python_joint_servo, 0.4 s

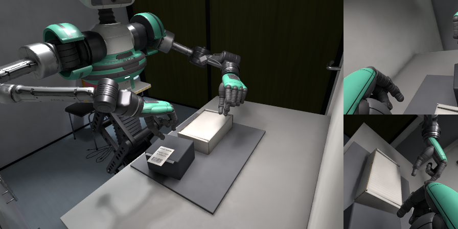R joints 90 75 -97 116 118 -39 -55, 439 -164 995, 19 18 -97, 23 95 22, 17, tips 15 24 124, 15 69 125, 7 43 75, -10 40 66, -21 39 60. L joints 51 40 -50 97 84 -44 -7, 535 16 1002, 1 -49 -87, -66 65 -37, 21, tips 15 -22 124, 15 -71 125, 7 -44 74, -10 -40 66, -22 -39 60. Torso joints 305. Base. Camera 794 -521 1321, -60 65 -47, 77 63 -11
right.servo_j([1.569, 1.311, -1.687, 2.032, 2.053, -0.677, -0.957])
right.gripper.move(0.017)
right.move_thumb(0.015, 0.024, 0.124)
right.move_index(0.015, 0.069, 0.125)
right.move_middle(0.007, 0.043, 0.075)
right.move_ring(-0.010, 0.040, 0.066)
right.move_little(-0.021, 0.039, 0.060)
left.servo_j([0.897, 0.690, -0.881, 1.689, 1.471, -0.769, -0.127])
left.gripper.move(0.021)
left.move_thumb(0.015, -0.022, 0.124)
left.move_index(0.015, -0.071, 0.125)
left.move_middle(0.007, -0.044, 0.074)
left.move_ring(-0.010, -0.040, 0.066)
left.move_little(-0.022, -0.039, 0.060)
torso.move(0.305)
base.move(0.000, 0.000, 0.000)

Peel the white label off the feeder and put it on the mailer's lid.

right.servo_j([1.361, 1.383, -1.558, 1.791, 2.643, -0.884, -1.717])
right.move_ring(-0.010, 0.040, 0.067)
left.move_little(-0.021, -0.039, 0.060)
